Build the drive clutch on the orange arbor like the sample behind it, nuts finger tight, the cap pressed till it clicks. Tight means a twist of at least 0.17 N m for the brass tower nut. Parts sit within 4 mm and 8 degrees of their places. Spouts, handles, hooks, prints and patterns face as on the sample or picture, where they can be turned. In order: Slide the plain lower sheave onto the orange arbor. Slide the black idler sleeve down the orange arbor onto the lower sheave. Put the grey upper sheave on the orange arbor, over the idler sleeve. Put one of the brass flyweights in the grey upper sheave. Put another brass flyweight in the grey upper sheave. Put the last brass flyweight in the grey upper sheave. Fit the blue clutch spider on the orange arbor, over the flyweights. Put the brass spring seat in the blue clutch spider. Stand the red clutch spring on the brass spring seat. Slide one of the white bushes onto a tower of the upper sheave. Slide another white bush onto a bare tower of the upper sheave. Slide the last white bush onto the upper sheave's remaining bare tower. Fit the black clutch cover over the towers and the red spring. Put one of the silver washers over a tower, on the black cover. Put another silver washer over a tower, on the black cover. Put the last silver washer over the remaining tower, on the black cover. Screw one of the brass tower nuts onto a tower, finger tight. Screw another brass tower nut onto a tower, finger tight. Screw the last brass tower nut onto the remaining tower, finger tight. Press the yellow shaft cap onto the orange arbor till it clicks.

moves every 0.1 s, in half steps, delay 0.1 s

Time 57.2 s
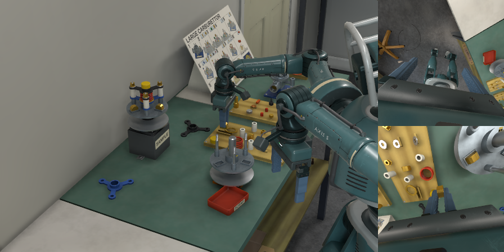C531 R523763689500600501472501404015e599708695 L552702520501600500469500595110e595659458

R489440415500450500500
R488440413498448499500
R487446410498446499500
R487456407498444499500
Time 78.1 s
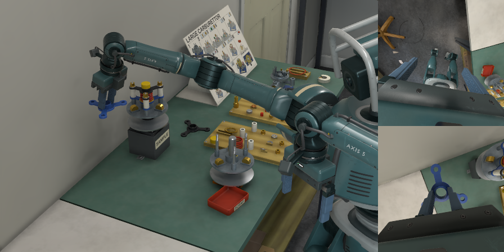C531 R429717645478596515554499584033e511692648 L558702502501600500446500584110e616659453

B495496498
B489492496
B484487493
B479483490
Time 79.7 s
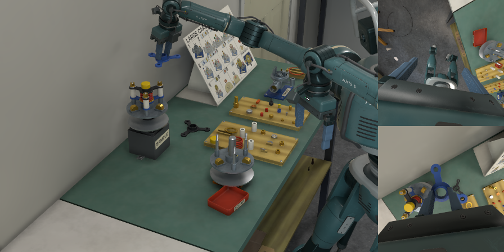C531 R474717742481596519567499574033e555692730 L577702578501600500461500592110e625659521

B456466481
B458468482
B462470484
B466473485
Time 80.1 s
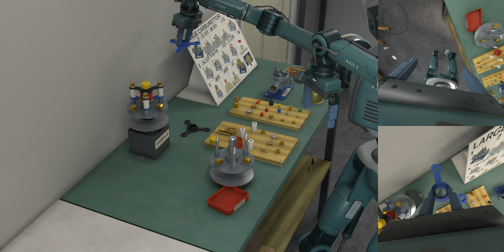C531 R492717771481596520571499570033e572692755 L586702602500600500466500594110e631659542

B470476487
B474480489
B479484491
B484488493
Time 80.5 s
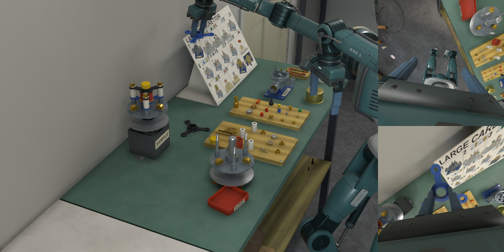C531 R504717789482596520574499568033e583692770 L592702617500600500469500595110e635659556

B490492496
B496496498
hold
hold
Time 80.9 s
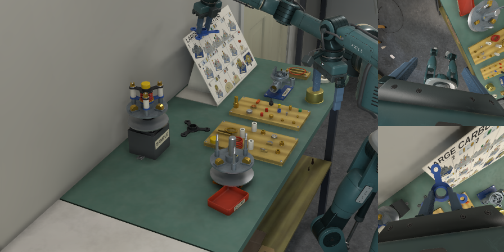C531 R506717793482596521574499567033e586692774 L593702621500600500470500595110e636659559

hold
hold
hold
hold
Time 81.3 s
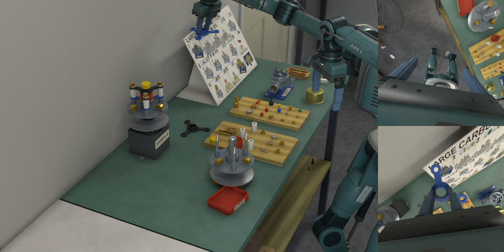C531 R506717793482596521574499567033e586692774 L593702620501600500470500595110e636659559

R504502479500498500500
R507504455500496500500
R513510426500494500500
R515516403500494500500
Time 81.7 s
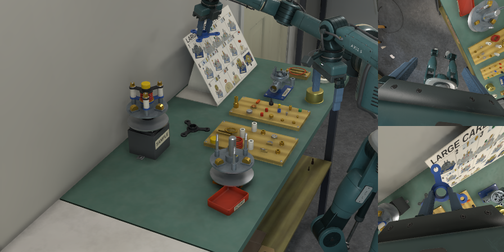C531 R508718784482596520572499569033e588694776 L593702620501600500470500595110e636659559

R517520393498492499500
R519522389498492499500
R519522389498492499500
R516522390498492499500
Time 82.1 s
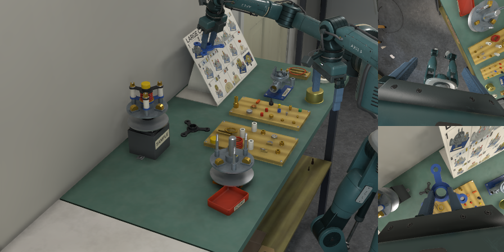C531 R512722760480596519568499573033e588697777 L593702620501600500470500595110e636659559

R516522390498492499500
R516522390500492500500
R517524388500490500500e475498475
R517522388498490499500e471492468
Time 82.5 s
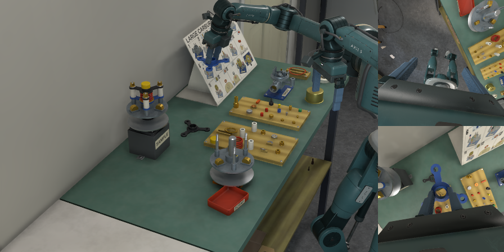C531 R515728737479596518563499577033e583697772 L593702621501600500470500595110e636659559

R516522390498492499500
R517522393500492500500
R518522391500492500500
R518522391498492499500
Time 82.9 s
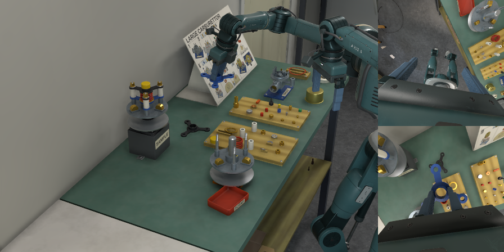C531 R519732713478596517559499581033e575696763 L593702620501600500470500595110e636659559

R516522390497492501500
R516522390499492502500
R518522391500492500500
R518522391500492500500
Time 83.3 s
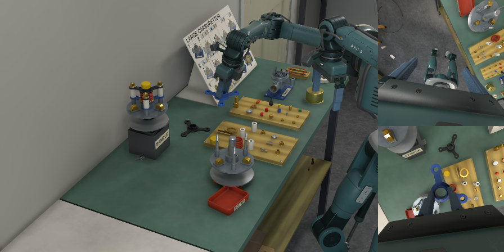C531 R523737689477596515554500584033e567697749 L593702620501600500470500595110e636659559

R518524391500490500500
R515522392500490500500
R515522392497492501500
R516522397497492501500
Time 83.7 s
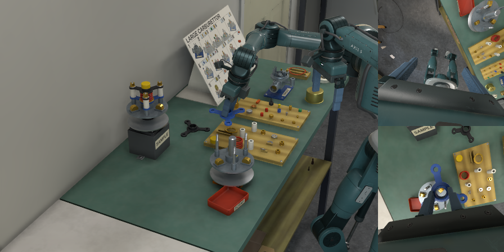C531 R526742665476596513548500588033e562698730 L593702620501600500470500595110e636659559

R513516419500494500500
R510510442500496500500
R504506470
hold
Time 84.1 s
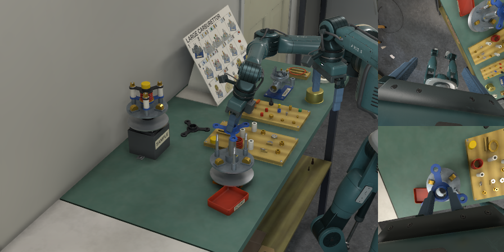C531 R529745652476596512545500589033e561699719 L593702620501600500470500595110e636659559

hold
hold
R503516507
R504530509
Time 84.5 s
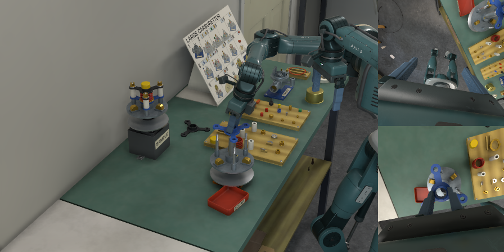C531 R529746653476596512545500589033e561700719 L593702620501600500470500595110e636659559

R502534508
R501528506
R501526503
R500526500
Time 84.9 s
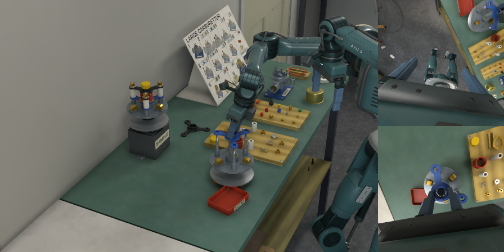C531 R529753654476596512545500589033e561703721 L593702620501600500470500595110e636659559

R500528500
R500528500
R500526500
R500524500
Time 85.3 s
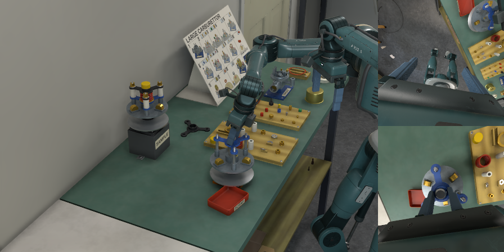C531 R529759654476596512545500589033e561706721 L593702620501600500470500595110e636659559

R500534500
R500544500
R500538500
R500524500
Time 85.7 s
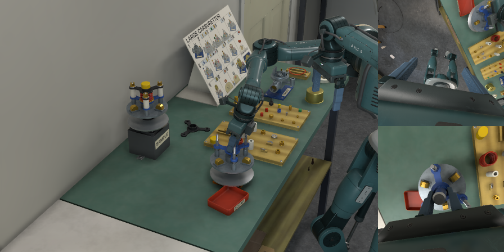C531 R529767654476596512545500589033e561710721 L593702620501600500470500595110e636659559

R500512500
hold
hold
R500502500500498500525
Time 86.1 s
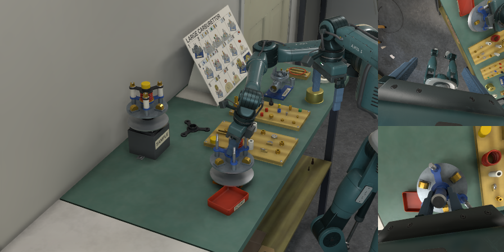C531 R529768654476596511545501589033e561710721 L593702620500600500470500595110e636659559

hold
hold
hold
hold
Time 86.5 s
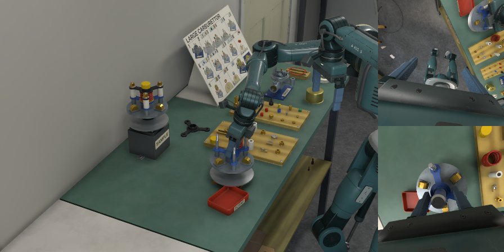C531 R529768654476596511544501590058e561711721 L593702620501600500470500595110e636659559

hold
R500490500
R500470500
R500444500
R501418503
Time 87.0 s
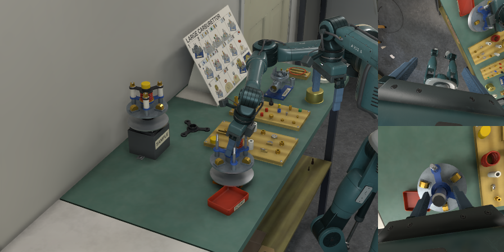C531 R529764654476596511544501590058e561708721 L593702620501600500470500595110e636659559

R502418520498512496500
R505440550495532490500
R507476577491548485500
R509508592487558483500
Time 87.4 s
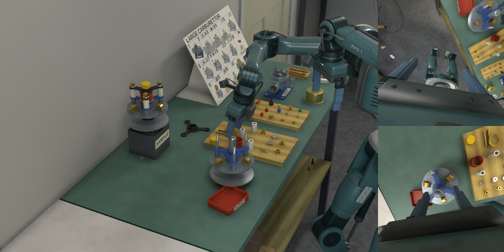C531 R530749661482598511558501582058e562703729 L593702620501600500470500595110e636659559

R510532598484562483500
R509542595481560486500
R507546591480560487500
R505548590480560490500
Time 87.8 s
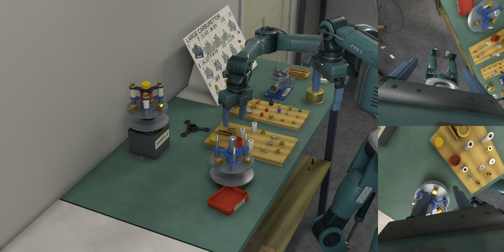C531 R532756681497600503587501548058e568709750 L593702620501600500470500595110e636659559

R505548590479558492500
R505546590479558496500
R504546589478558498500
R501546590477558500500
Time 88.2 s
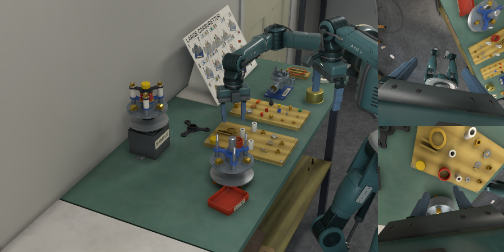C531 R533766701499599487600501506058e581713770 L593702620501600500470500595110e636659559

R498544588477558502500
R499542586480556506500
R500536573484546507500
R498526553488532504500
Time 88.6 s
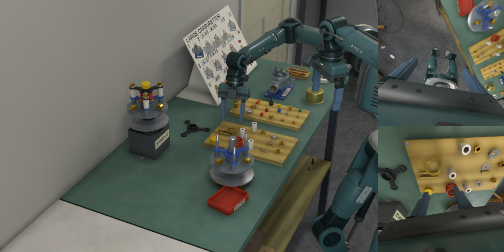C531 R532776720488596473593501464058e598712784 L593702621501600500470500595110e636659559

R498516529493520503500
R500506512
hold
hold
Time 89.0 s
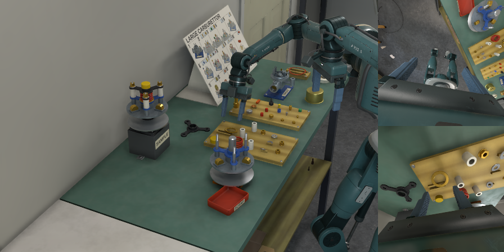C531 R532779725483594471588501453058e601711786 L593702620501600500470500595110e636659559

hold
hold
R498500499
hold
hold
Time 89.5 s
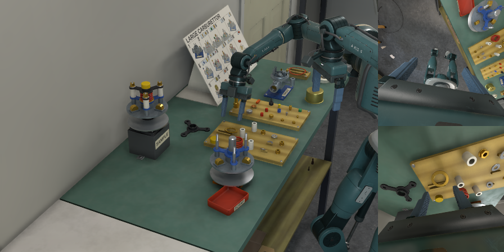C531 R532778725483594471588501453058e601711786 L593702620501600500470500595110e636659559

hold
R500516500
R501534498
R503548499
R502552501
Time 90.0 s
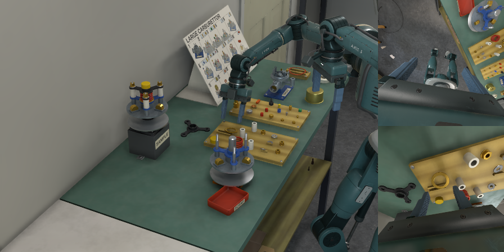C531 R532783725483594471588501453058e600713785 L593702620501600500470500595110e636659559

R502544501501502498500
R500528500e491502495
R500514500500500500500
hold
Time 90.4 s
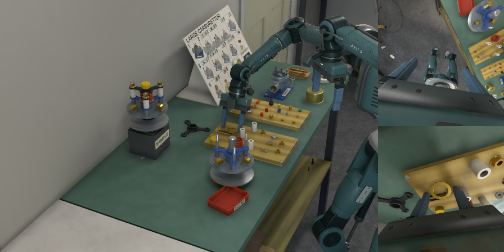C531 R532791725484594471588501453058e598714784 L593702620501600500470500595110e636659559

hold
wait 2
R500500500500500500486
hold
hold
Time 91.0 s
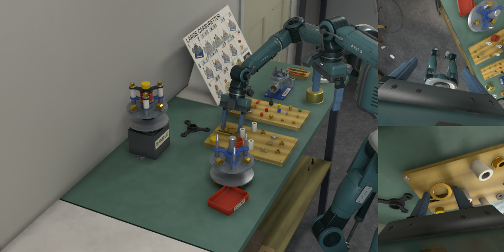C531 R532792725484594471588501453051e598714784 L593702620501600500470500595110e636659559

hold
R500498500
R500496500
R500492500
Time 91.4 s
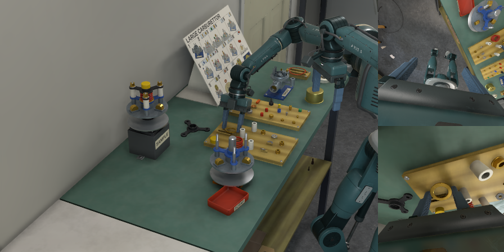C531 R532791725484594471588501453050e598714784 L593702620501600500470500595110e636659559

R500478500
R499462494500498500500
R498440477501486498500
R500424455504472498500
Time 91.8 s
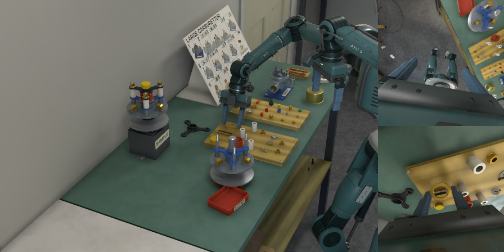C531 R532783723485594471590501456050e598712784 L593702621501600500470500595110e636659559

R499428429506456499500
R498442412506444499500
R498450405508440498500
R496450404508440498500e425496430
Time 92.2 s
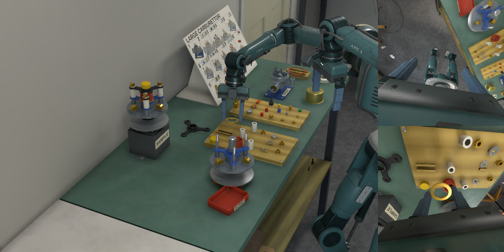C531 R532770706497596472600501493050e586714775 L593702621501600500470500595110e636659559

R498450405507440500500
R497450406508438502500
R495450405508438502500
R495450405507440504500
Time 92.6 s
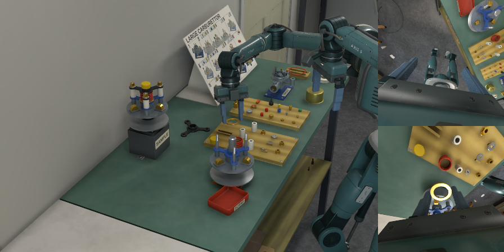C531 R531759685508598480592501538050e572711757 L593702621501600500470500595110e636659559

R495452405507440504500
R494454407506440506500
R492464406506438506500
R493478409505440508500
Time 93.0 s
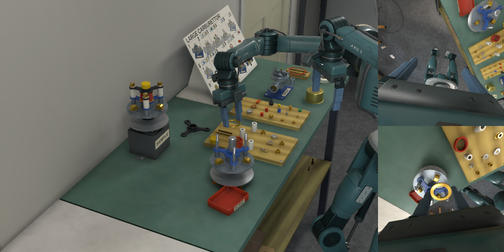C531 R530749665511599489566500575050e563706735 L593702620500600500470500595110e636659559

R495490429503454507500
R496496453502470504500
R498498477499486502500
hold
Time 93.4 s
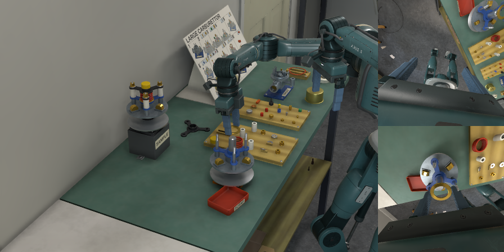C531 R529747653511599494545500589050e561704721 L593702620501600500470500595110e636659559

R500500500500500500500
hold
hold
R500518500
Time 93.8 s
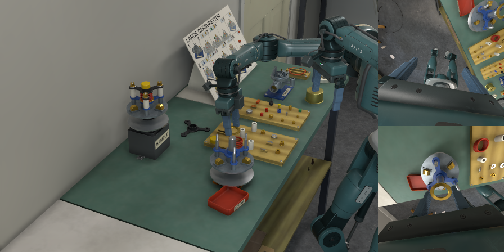C531 R529748653511599494545500589050e561704721 L593702620501600500470500595110e636659559

R500538500498500499500
R499554502
R500560500
R500558500
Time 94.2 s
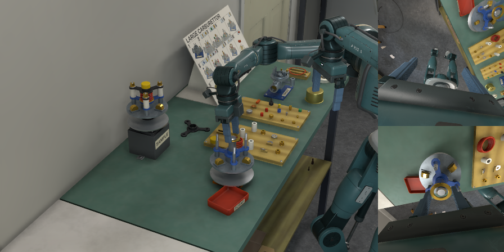C531 R529758653511599494545501589050e561710722 L593702620501600500470500595110e636659559

R500552500
R500536500
R500524500
R500518500
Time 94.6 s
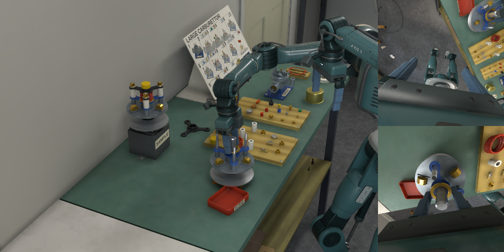C531 R529766653511599494545501589050e561713722 L593702620501600500470500595110e636659559

R500518500
R500512500
hold
hold
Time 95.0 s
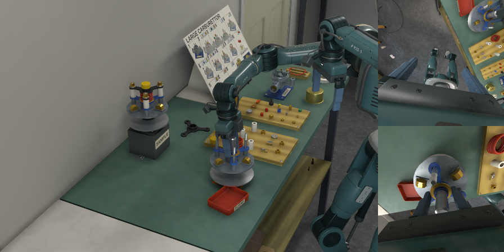C531 R529769653511599493545501589050e561715722 L593702620501600500470500595110e636659559

R500500500501500498513
hold
R500500500
hold
R500496500
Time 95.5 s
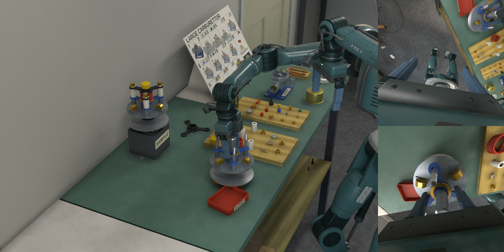C531 R529769653512599494545500589063e561715722 L593702620501600500470500595110e636659559

R500480500
R500460500
R500432500
R501414506
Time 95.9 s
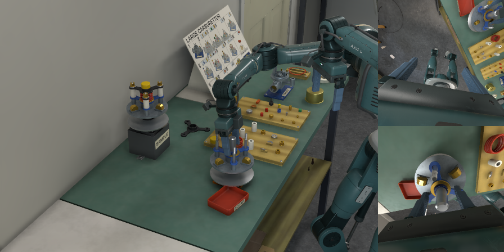C531 R529763653512599494545500589063e561711722 L593702620501600500470500595110e636659559

R506424532501500503500
R509452565501500506500
R510488586503502507500
R513516593504502505500
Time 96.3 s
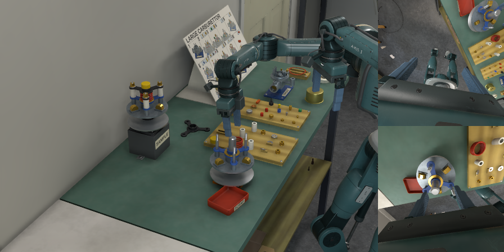C531 R530749663509599494545501589063e562706734 L593702620501600500470500595110e636659559

R515546587504502505500
R511568577504502505500
R511578573504502505500e527522563
R511576573504500505500
